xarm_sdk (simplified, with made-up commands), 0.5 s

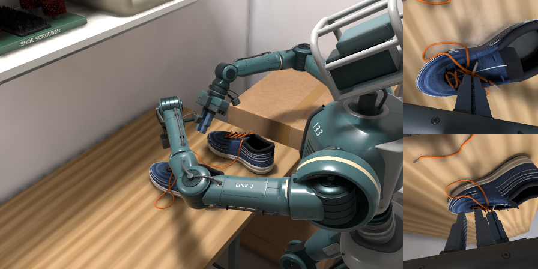R 523 -109 162, 20 57 -80, -89 45 10, 14. L 538 30 117, -5 -4 -100, -71 70 0, 3. Base. Camera 24 884 919, 37 -73 -57, -90 -43 -3
right.set_servo_cartesian([522.6, -109.1, 162.5, 173.0, 36.6, -120.9])
right.set_gripper_position(108)
left.set_servo_cartesian([537.9, 29.6, 116.8, 179.9, -3.6, -134.5])
left.set_gripper_position(20)
base.move(0.0, 0.0, 0.0)

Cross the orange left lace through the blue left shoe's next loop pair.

left.set_servo_cartesian([532.4, 27.7, 114.8, 179.7, -1.8, -133.6])
left.set_gripper_position(0)
